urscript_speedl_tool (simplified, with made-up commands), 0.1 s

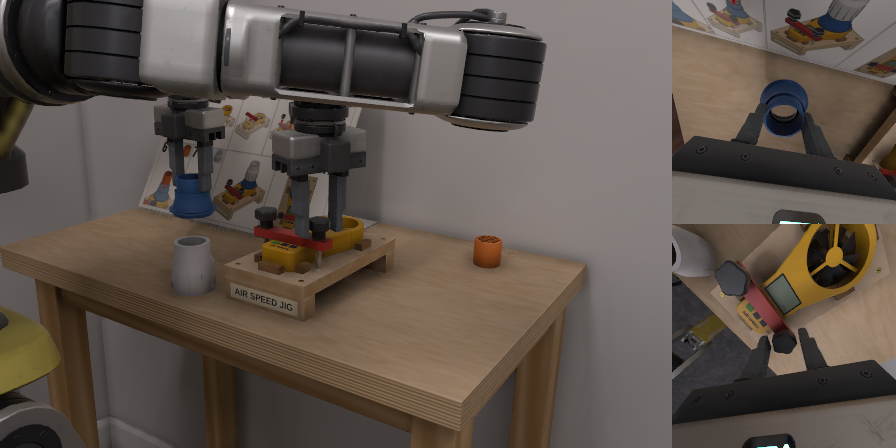R -18 261 837, 0 100 0, 82 0 57, 40. L -232 269 1090, 0 100 0, 84 0 -55, 49. Base. Camera 369, 0 30 95, 100 -1 0

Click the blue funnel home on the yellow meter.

right: speedl(in_tool([0.000, 0.000, 0.000, 0.01, 0.01, -2.16]), a=5)
right: rq_move(163)
left: speedl(in_tool([0.000, 0.000, 0.000, 0.00, 0.00, 0.00]), a=5)
left: rq_move(165)
set_base([0.000, 0.000, 0.00])
